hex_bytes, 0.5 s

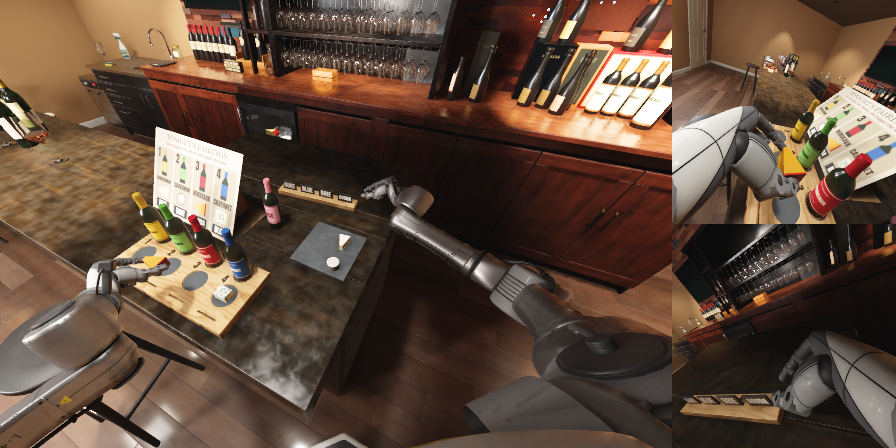R 110 550 737, -78 53 34, 41 2 91, 8, tips 16 33 134, 17 67 135, 7 47 80, -11 44 71. L -428 464 350, 23 58 78, 96 0 -28, 29, tips 13 -18 134, 16 -79 135, 7 -47 76, -11 -45 67. Base. Head -18 44. Camera 634, 0 69 72, 100 0 0

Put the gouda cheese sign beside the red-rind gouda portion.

8077EBADE7E67F380DFAA8098367FA8087C67EE80B8017F18008008007FC7F8800800800800DD0800800800800800800800800800800800800800800800800800
